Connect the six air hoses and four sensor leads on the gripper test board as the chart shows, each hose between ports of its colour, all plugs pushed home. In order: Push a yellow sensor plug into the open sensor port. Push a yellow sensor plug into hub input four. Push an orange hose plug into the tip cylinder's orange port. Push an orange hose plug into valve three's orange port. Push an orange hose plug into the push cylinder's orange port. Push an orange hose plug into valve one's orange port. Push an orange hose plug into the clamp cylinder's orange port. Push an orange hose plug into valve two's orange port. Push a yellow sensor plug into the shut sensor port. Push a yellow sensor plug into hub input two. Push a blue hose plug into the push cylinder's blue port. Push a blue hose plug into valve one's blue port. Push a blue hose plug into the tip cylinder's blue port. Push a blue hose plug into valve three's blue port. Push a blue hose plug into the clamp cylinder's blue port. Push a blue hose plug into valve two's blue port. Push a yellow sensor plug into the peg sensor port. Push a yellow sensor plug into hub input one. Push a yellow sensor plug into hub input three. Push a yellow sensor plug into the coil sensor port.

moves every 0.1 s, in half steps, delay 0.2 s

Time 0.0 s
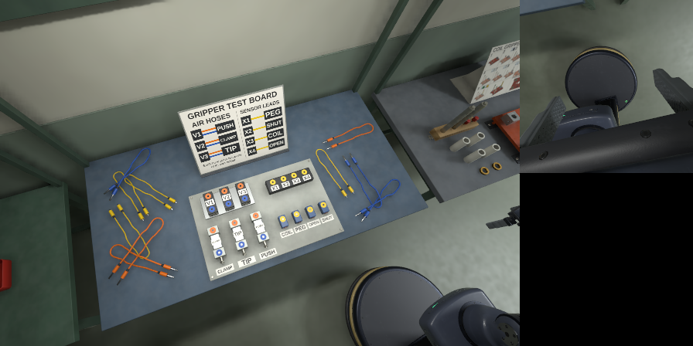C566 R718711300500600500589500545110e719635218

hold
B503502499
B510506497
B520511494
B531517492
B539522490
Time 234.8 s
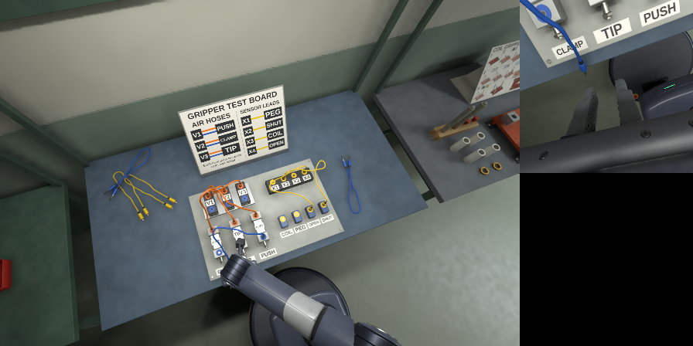C566 R493734256502600498597499523024e558636219

R476562487
R493554495
R502536498
R504518499
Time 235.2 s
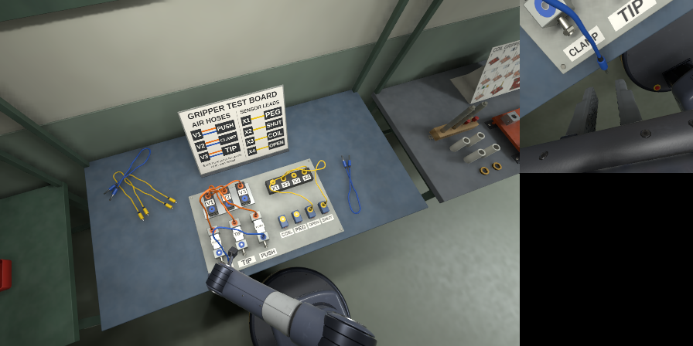C566 R484746251501600497600499505024e547639223

hold
R502500500500502500500
R502498500
hold
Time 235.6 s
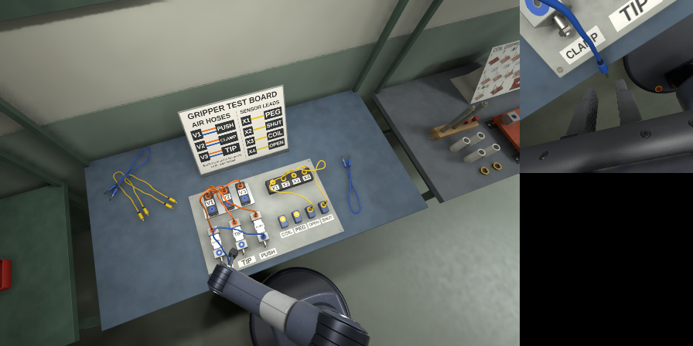C566 R484749251501600497600500505024e544640225

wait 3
R502498502
hold
hold
R502500500
hold
R502506500
R502516500
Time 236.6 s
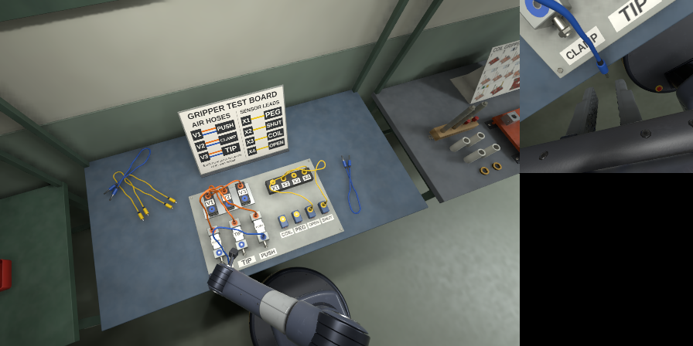C566 R484749251501600497600499504024e544640225

R502528500
R500536502
R500540502500500502500
R500542502
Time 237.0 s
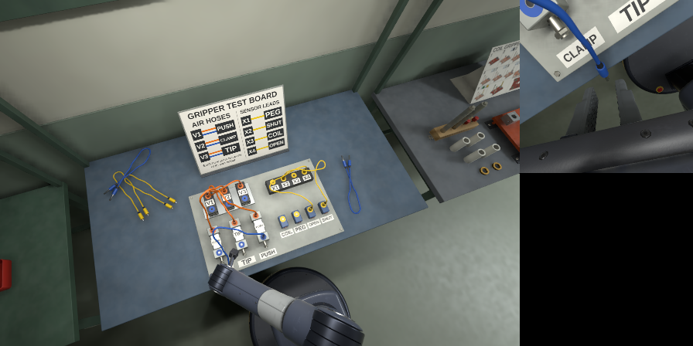C566 R484754251501600497600499504024e542640226

R501538504
R501534506
R501524506
R501516506
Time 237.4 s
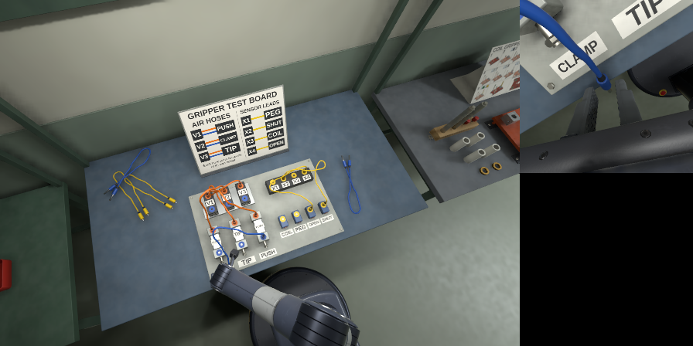C566 R484763252500600497600500504024e536643229

R501508506
hold
hold
R502498500500500500475
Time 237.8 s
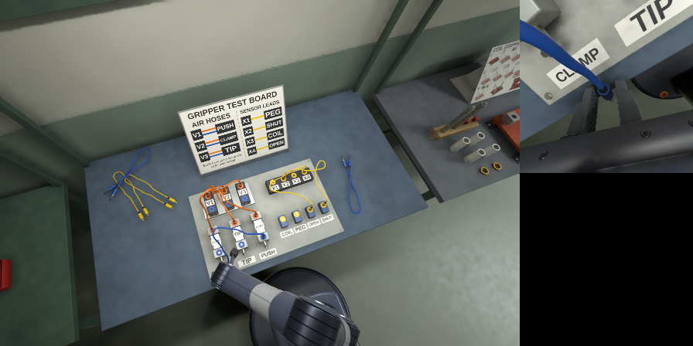C566 R483766253500600497600500504024e533645230

hold
hold
hold
hold
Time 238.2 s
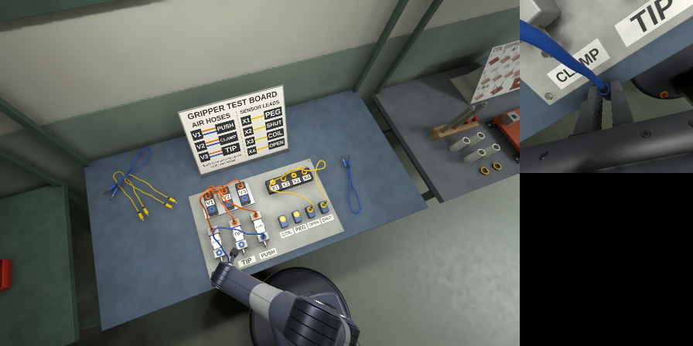C566 R483766253500600497600500504013e533645231

hold
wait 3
R499478492
R494456487
R480436485
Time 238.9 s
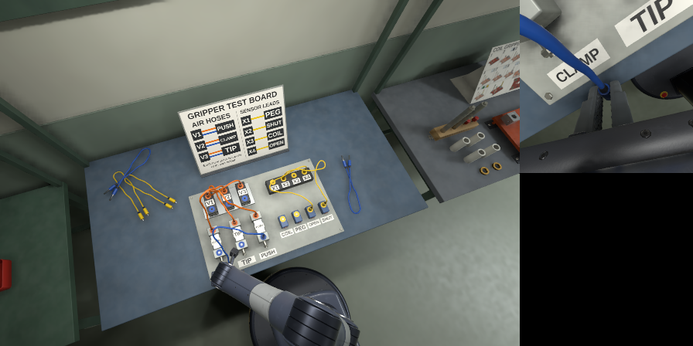C566 R483766253500600497600500504012e533645231

R463424495504504499500
R447420526514512500500
R440420559524522501500
R450422586532530498500
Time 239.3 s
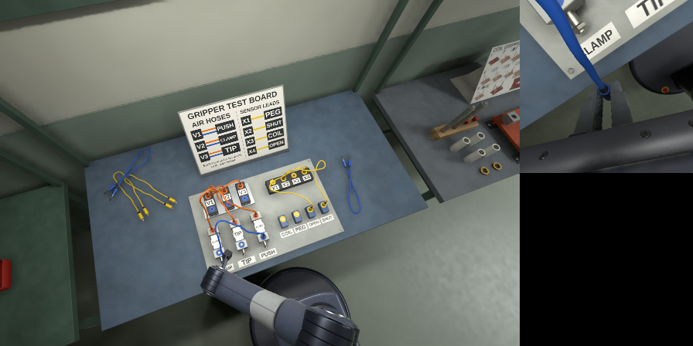C566 R477751252500600500600500502012e538642226

R464420600536534495500
R472420605539534492500
R475418609541534490500
R477424610538534486500
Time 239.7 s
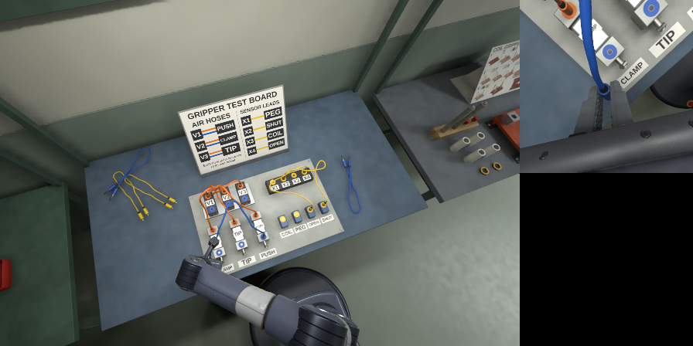C566 R467733271505597523598500479012e535643227

R475436613538536485500
R469474611538536483500
R468514603536534481500
R491552596529530480500
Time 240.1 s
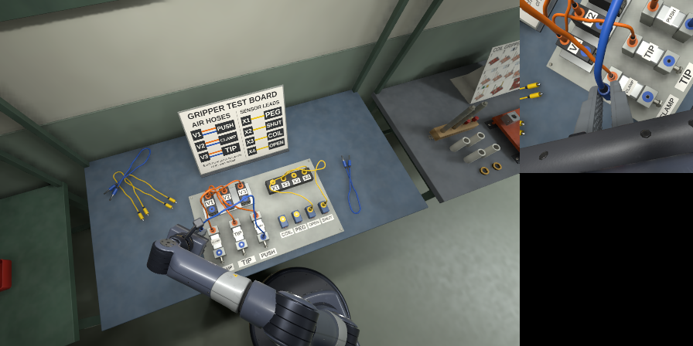C566 R460718294524586545588500453012e524650233

R520572584524524483500
R534572566515514490500
R531562546
R522546525
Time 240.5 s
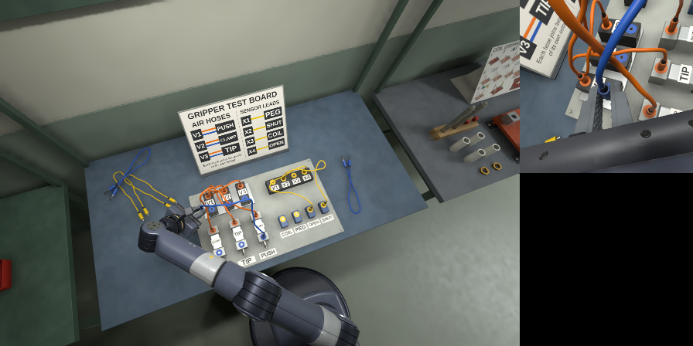C566 R460729314545571554576501435012e507668244

R512534510
R504518501
hold
hold
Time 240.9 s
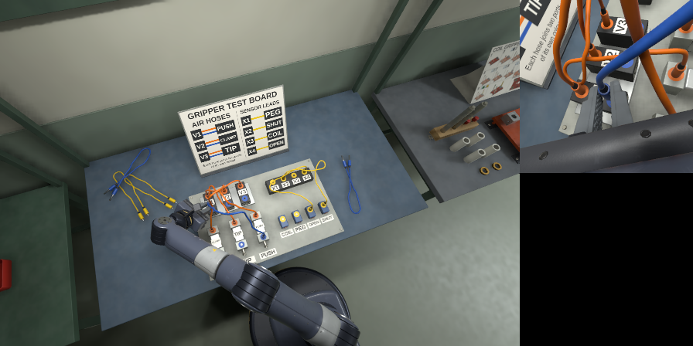C566 R463739319546570554576501435012e506671248

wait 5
R504500499
R504504501500500498500
R506506501
R504508501
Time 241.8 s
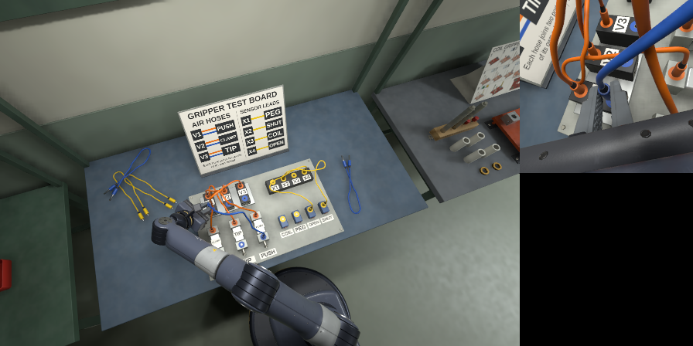C566 R463739319546570554576501435012e506671248

R504510499
R502510500
R502510500
R502510500
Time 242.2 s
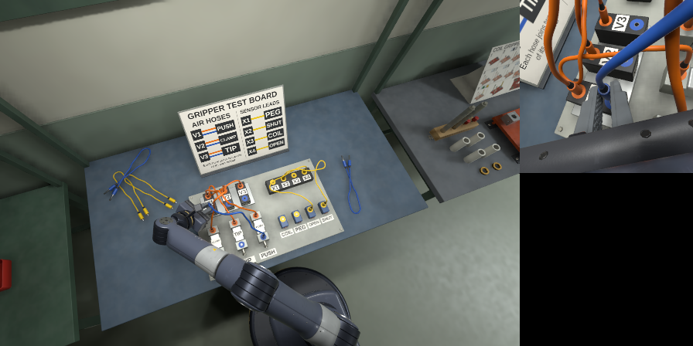C566 R464742320547570554576500435012e505672249

R504510497
hold
hold
hold
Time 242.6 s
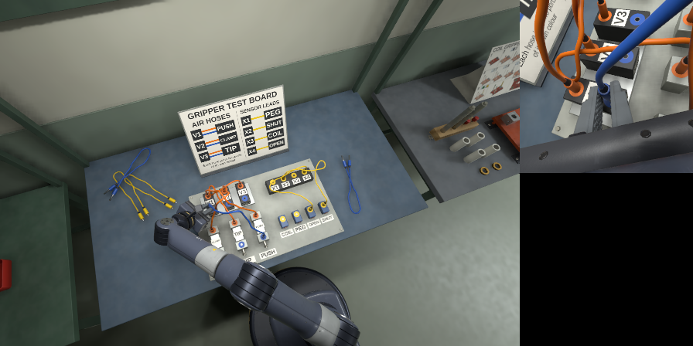C566 R463744320546570554576500435012e505673249

R504504499
R504512499
R504516497
R504520497
R504520499
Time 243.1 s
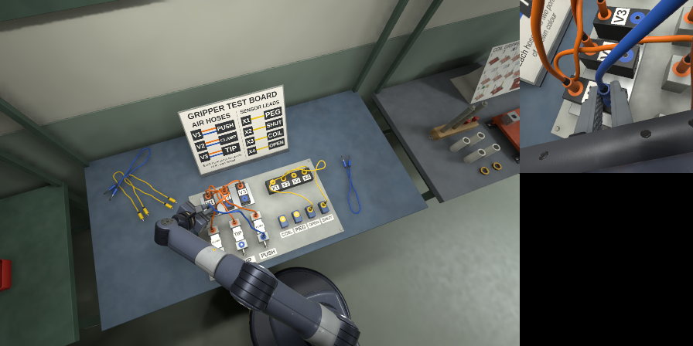C566 R463745320546570555576501435012e505673249

R504522499
R504526499
R504530499
R504522499
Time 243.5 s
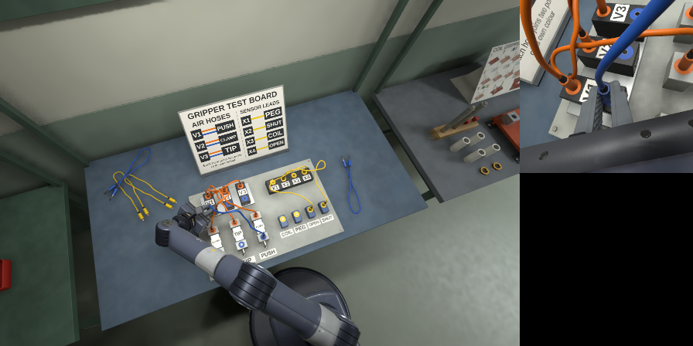C566 R463747320546569555576501435012e504675249

hold
hold
R506506499
R506500499498500500512
hold
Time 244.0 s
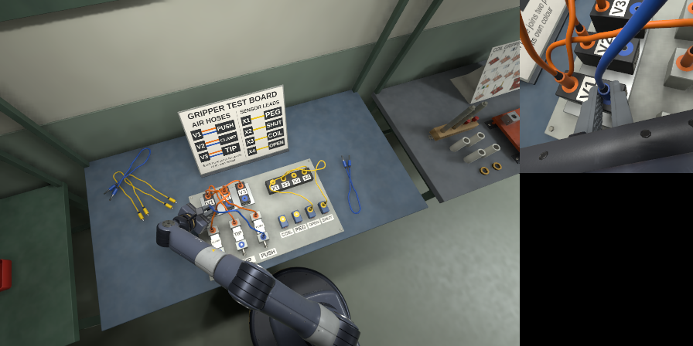C566 R463749320547569555576501435012e503676250

hold
hold
R500496498
R493486491
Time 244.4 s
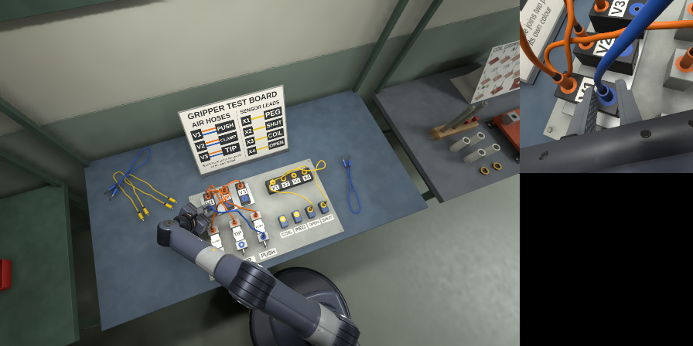C566 R464750320547570555576500435024e504675250

R485474480
R475460469
R470450462
R463440455
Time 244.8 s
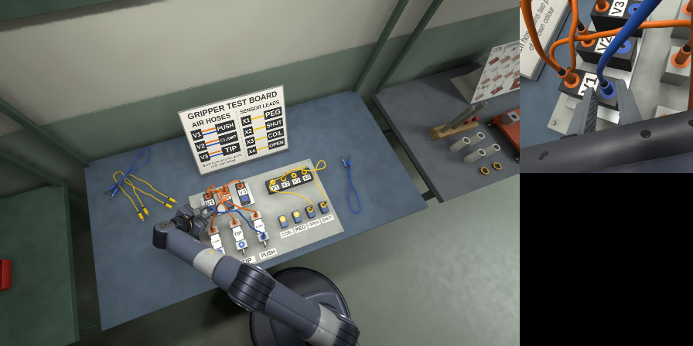C566 R461746317547570555576500435024e503675249

R461434451
R458432447
R459436449
R466444456
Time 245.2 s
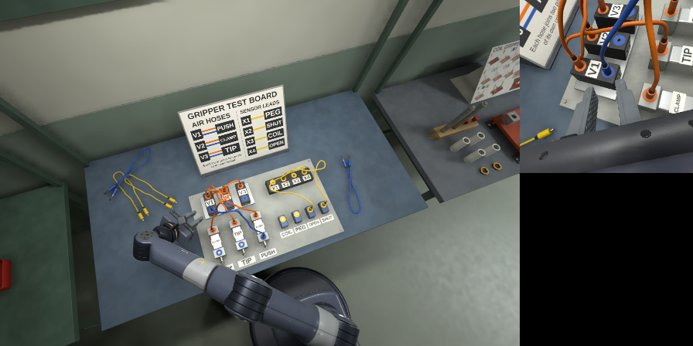C566 R453733307546570555576500435024e501674243

R473456467
R483468478
R490480485
R497490492
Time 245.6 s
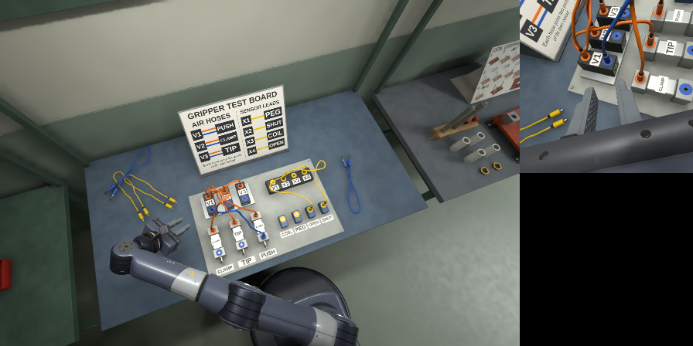C566 R445722298546570554576500435024e498676238

hold
hold
R516498496
R533498493
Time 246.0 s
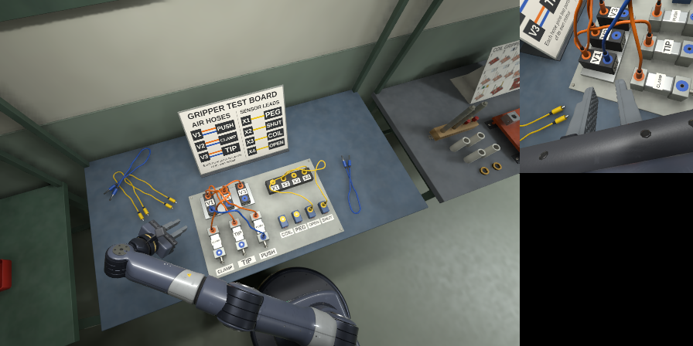C566 R444720297547570554576500435024e496678238

R557496490498504502500
R579498485495508505500
R604498479489516510500
R621500473486526514500
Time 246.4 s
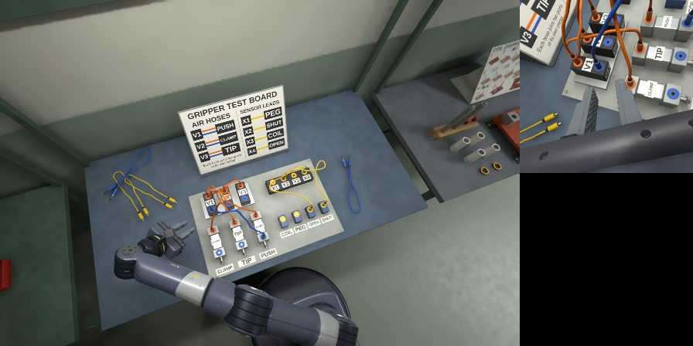C566 R453720295547571553575500434024e502670236

R631500469483534521500
R631502467481540525500
R629500468480546529500
R625500468482546531500
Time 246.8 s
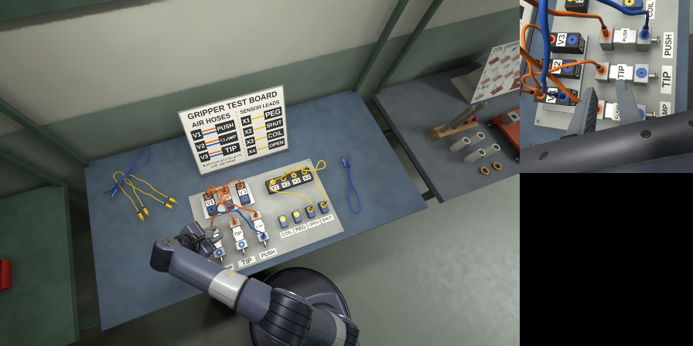C566 R479721290546581535560501420024e521652234

R623500471484544531500
R623500472486544532500
R624500474491546534500
R624498476495546535500
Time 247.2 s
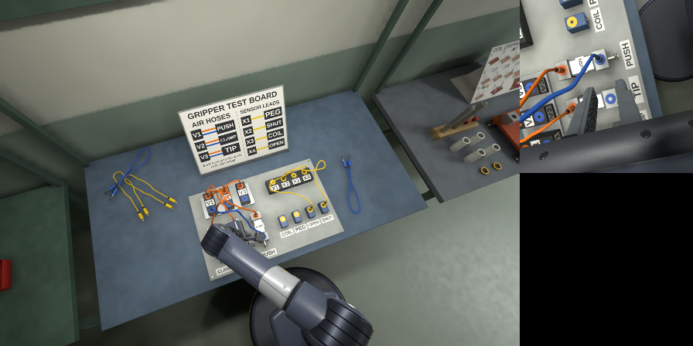C566 R506722283533594511530500405024e546640230

R623500485497546535500
R623504497501546534500
R616512520504544532500
R615518540506544531500
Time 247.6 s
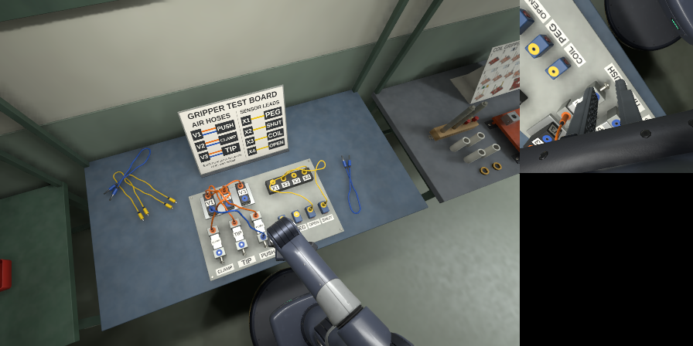C566 R533722279508600499495500400024e568635215

R604522564508544531500
R595528584512544531500
R588532595516544528500
R585532601518544528500
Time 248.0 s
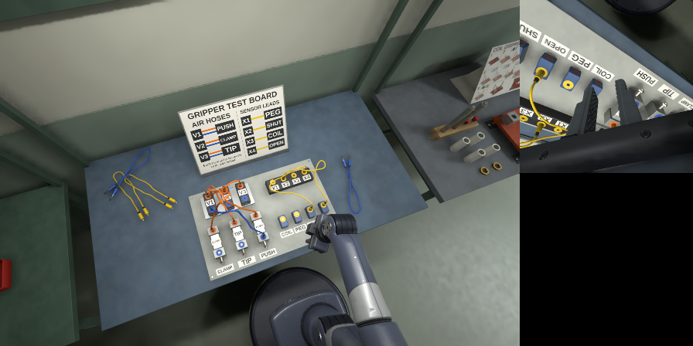C566 R556727289483598506462499408024e570635208

R586532605522544527500
R585532603524544525500
R585530603525544523500
R588530605527544520500
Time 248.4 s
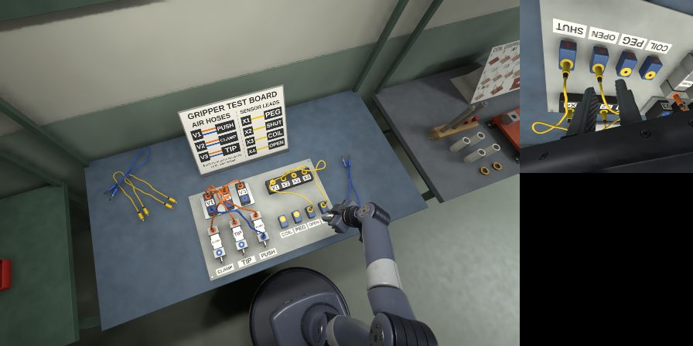C566 R574733311467590528433499425024e572636224

R590532607529544518500
R589532605531544516500
R589532603530540512500
R585534601525534509500
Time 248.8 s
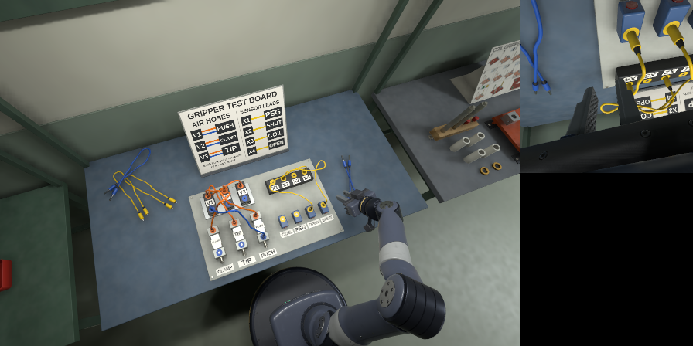C566 R593740333468576556413499451024e583641240

R575540603519526505500
R560544599512516502500
R532546586508508499500
R508546572
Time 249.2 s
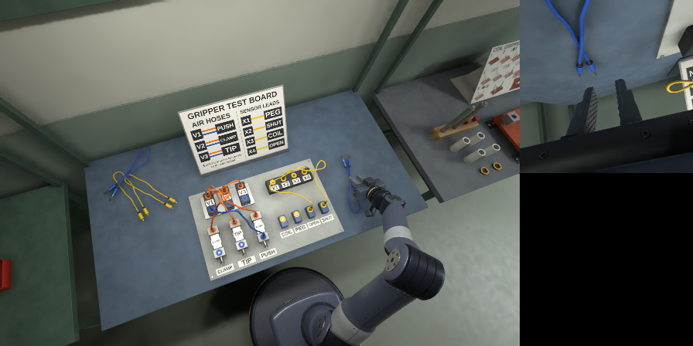C566 R611747355478564574404499473024e594650257

R493536549502500500500
R489524534
R490512518
hold
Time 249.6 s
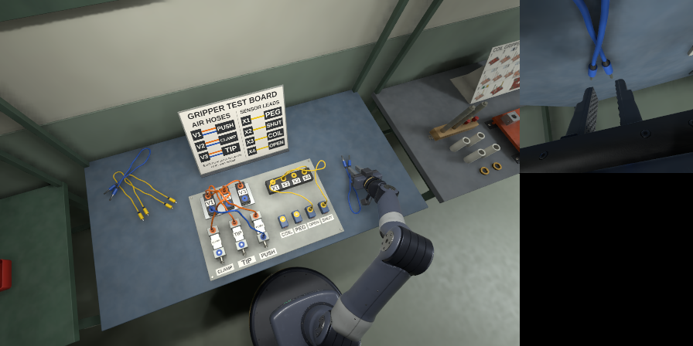C566 R614756368480562576403500475024e598661269

hold
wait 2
R498500500
R496500501
hold
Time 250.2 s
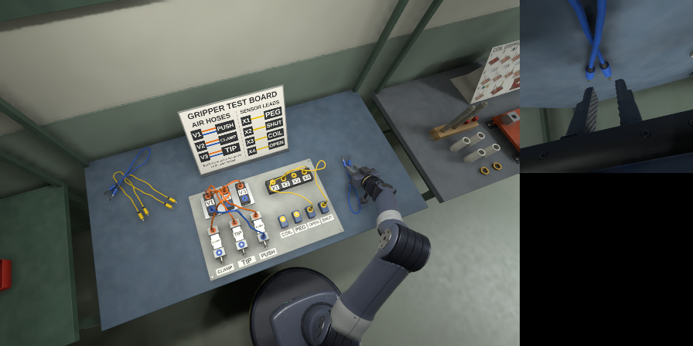C566 R613757370480562576403500475024e598662271

hold
hold
R497502507500500500495
R492506517502500500500
R490510528504502499500
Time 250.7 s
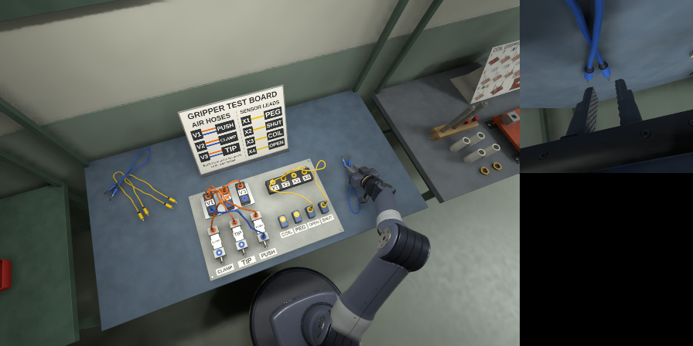C566 R613757370480562576403500475024e598663271

R488514530504502501500
R488516532
R490518530504500499500
R493520521
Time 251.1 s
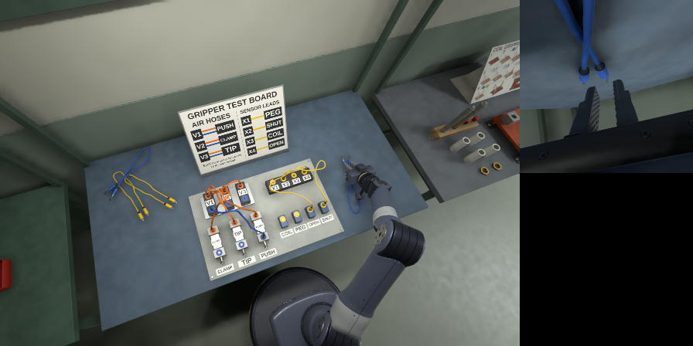C566 R611759376481560577403500476019e597666275

R495522511
R499516504
R500512500500502500520
R500506498
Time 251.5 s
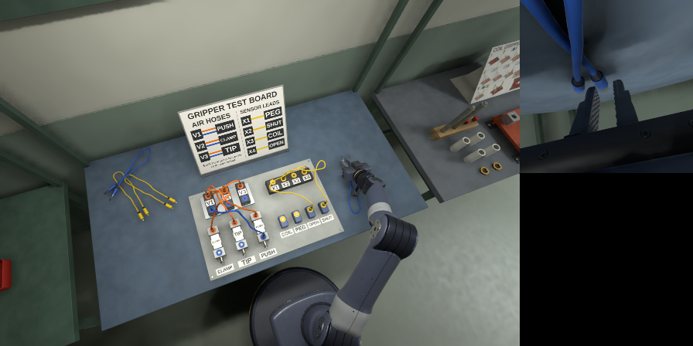C566 R609764381481559578403501476019e597671279

hold
hold
hold
R500498498500500500481
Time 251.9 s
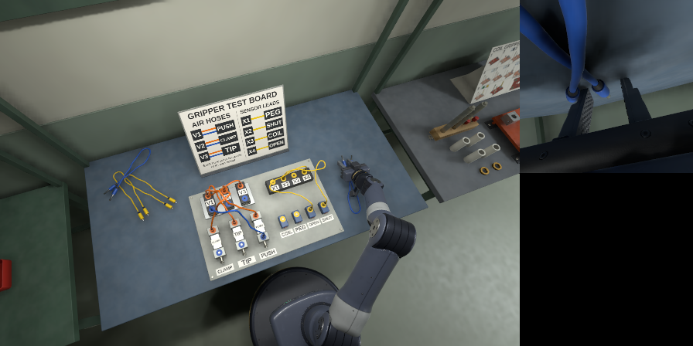C566 R609766381481559578403500477039e597672280

hold
hold
hold
hold
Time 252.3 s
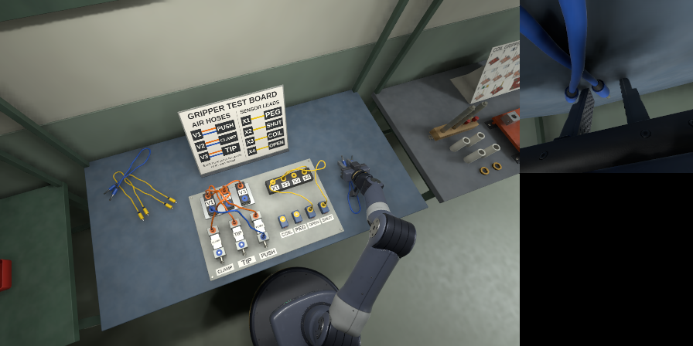C566 R609766381481559578403500477030e597672280

R501498492
R504498485
R504498485
R504498485500500500497
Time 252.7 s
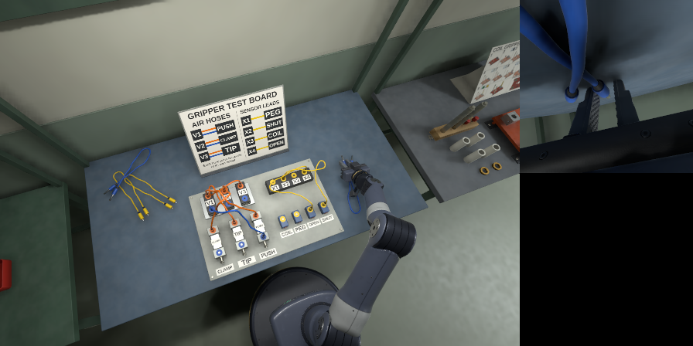C566 R609766380481559578403500476020e598672280

R505498489
R506498497
hold
hold
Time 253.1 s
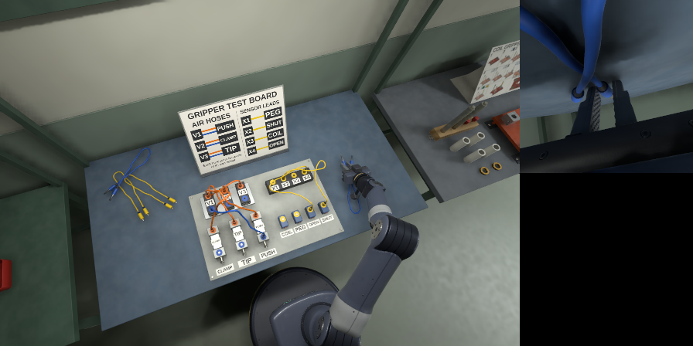C566 R610766378481559578403501477017e598670279

hold
R498498498500500500482
hold
R500498498
hold
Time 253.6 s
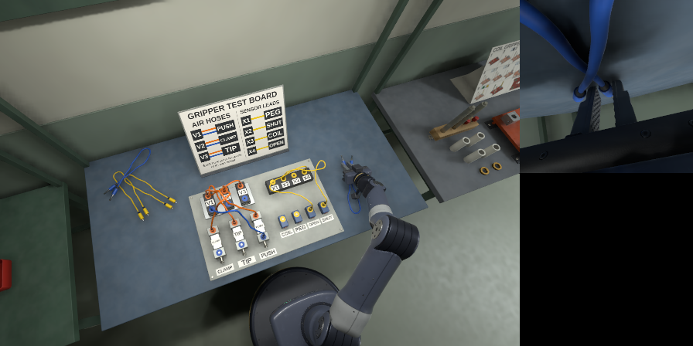C566 R611766378481559578403500477016e598671279

hold
hold
hold
hold
